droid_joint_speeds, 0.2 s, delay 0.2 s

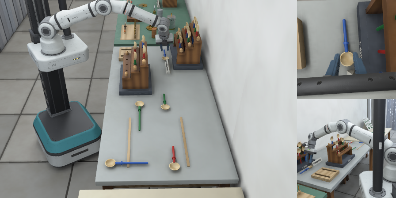R joints -53 62 51 23 66 73, 433 639 929, -27 25 -93, 50 86 9, 30. Torso joints 517. Base. Camera 2025 -464 1969, -68 42 -60, 52 85 0

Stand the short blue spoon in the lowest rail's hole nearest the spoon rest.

[-0.02, 0.04, -0.02, 0.00, -0.03, 0.00, 0.73, -0.001, 0.000, 0.000, 0.00]
